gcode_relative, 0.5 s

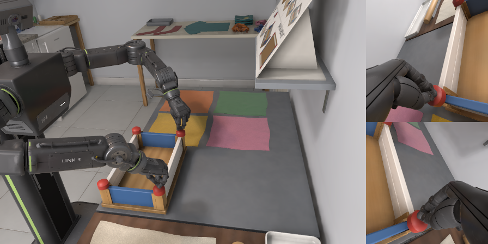R 577 -213 112, 2 0 -100, 76 65 1, 0, tips 12 41 103, 19 39 104, 5 40 104, -8 36 47, -18 35 43. L 570 98 112, 0 0 -100, -72 69 0, 0, tips 11 -38 103, 19 -38 104, 5 -39 104, -8 -36 47, -19 -35 42. Base. Camera 832 -811 713, -22 82 -52, 97 22 -7

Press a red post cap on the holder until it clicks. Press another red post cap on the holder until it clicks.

T1 G91 G1 X3.1 Y-1.4 Z19.9 A0.1 B0.1 C0.0 S41.9
T1 M100 (thumb) -3.8 -52.3 15.1
T1 M100 (index) 3.5 39.8 6.2
T1 M100 (middle) 1.3 38.0 8.3
T1 M100 (ring) 0.1 -1.6 7.0
T1 M100 (little) 0.1 -2.4 5.9
T2 G91 G1 X2.6 Y-1.4 Z19.5 A0.0 B0.0 C0.0 S45.9
T2 M100 (thumb) -2.7 56.0 14.1
T2 M100 (index) 4.4 -37.2 6.4
T2 M100 (middle) 1.4 -39.6 8.7
T2 M100 (ring) 0.1 2.3 4.3
T2 M100 (little) -0.2 1.2 4.9
M100 (base) -0.1 0.0 0.0
